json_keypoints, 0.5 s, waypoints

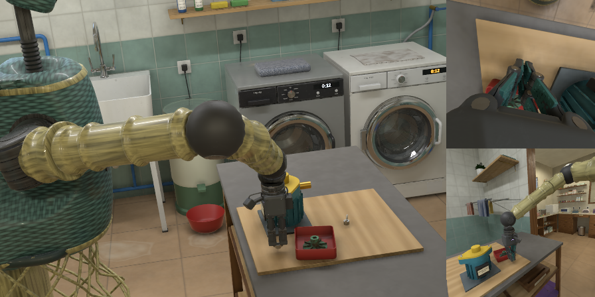R 645 -28 55, 2 0 -100, -3 100 0, 3. Camera 630 -1586 934, -7 93 -36, 100 4 -9
{"arm": {"points": [643.1, -28.1, 174.5, 645.4, -39.4, 54.5, 644.8, -16.1, 54.6]}}

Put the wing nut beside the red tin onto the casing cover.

{"arm": {"points": [619.7, -14.7, 262.3, 655.3, -12.5, 147.3, 645.7, 5.1, 146.4]}}
